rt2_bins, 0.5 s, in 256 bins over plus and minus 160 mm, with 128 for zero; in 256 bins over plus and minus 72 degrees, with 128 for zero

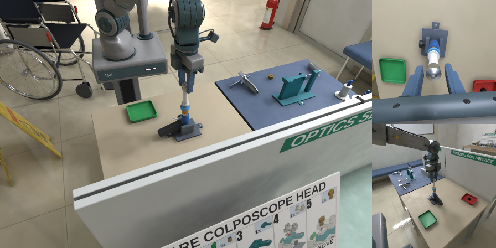R 575 190 216, 0 -1 -100, 96 29 0, 35. Base. Camera 1160 16 676, -66 20 -72, 28 96 1

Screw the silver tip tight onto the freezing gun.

0 128 128 127 128 128 233 173 128 128 128
